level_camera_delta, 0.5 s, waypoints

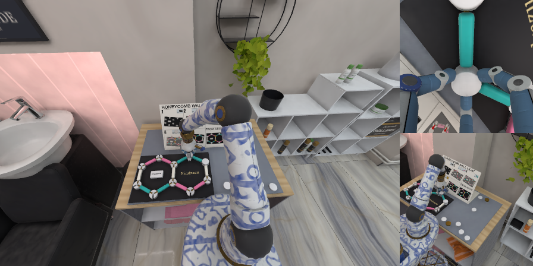R -64 704 469, 1 100 1, -83 1 -56, 34, tips 0 -24 145, 20 13 145, -23 13 145. Base. Head -4 47. Camera 749, 0 73 68, 100 0 0

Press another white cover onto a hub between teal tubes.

R501507500500500500485t500526486i467480477m534480478 B500500500 E499500
